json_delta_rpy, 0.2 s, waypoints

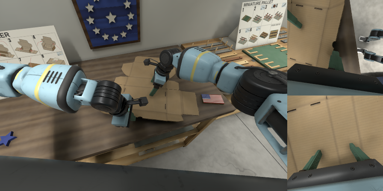R 623 -12 17, 2 31 -95, 100 -5 0, 90. L 407 69 53, 18 -25 -95, -98 4 -20, 0. Base. Head 4 53. Camera 181 6 512, 61 4 -79, 7 -100 0

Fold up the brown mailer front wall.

{"right": {"position": {"x": -3.0, "y": 0.0, "z": -16.8}, "rotation": {"roll": -0.4, "pitch": 0.5, "yaw": 0.1}, "grip": 0.82}, "left": {"position": {"x": 29.1, "y": -0.8, "z": 12.8}, "rotation": {"roll": -0.2, "pitch": -5.0, "yaw": 0.5}}, "head": {"pan": 0.1, "tilt": 0.0}}
